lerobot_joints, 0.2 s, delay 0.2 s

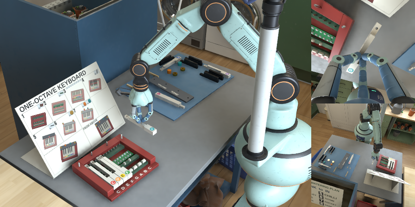R joints -39 35 101 -3 41 128, 394 325 111, -1 1 -100, 6 -100 -1, 1, tips 0 -14 146, 5 2 146, -6 2 146. Torso joints 320. Base. Camera -576 1213 1140, 57 -57 -59, -70 -71 1
{"j1.pos": -38.9, "j2.pos": 35.1, "j3.pos": 100.9, "j4.pos": -2.8, "j5.pos": 41.1, "j6.pos": 127.5, "grip.pos": 1, "thumb_x.pos": 0.0, "thumb_y.pos": -13.7, "thumb_z.pos": 146.1, "index_x.pos": 4.8, "index_y.pos": 2.3, "index_z.pos": 146.1, "middle_x.pos": -6.0, "middle_y.pos": 2.4, "middle_z.pos": 146.0, "t1.pos": 320.4, "forward.pos": 0.0, "left.pos": 0.0, "turn_left.pos": 0.0}

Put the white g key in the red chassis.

{"j1.pos": -49.7, "j2.pos": 40.5, "j3.pos": 91.2, "j4.pos": -2.1, "j5.pos": 45.8, "j6.pos": 138.2, "grip.pos": 1, "thumb_x.pos": 0.0, "thumb_y.pos": -2.2, "thumb_z.pos": 140.1, "index_x.pos": -10.4, "index_y.pos": -6.1, "index_z.pos": 135.4, "middle_x.pos": 9.4, "middle_y.pos": -5.5, "middle_z.pos": 135.6, "t1.pos": 320.4, "forward.pos": 0.0, "left.pos": 0.0, "turn_left.pos": 0.0}
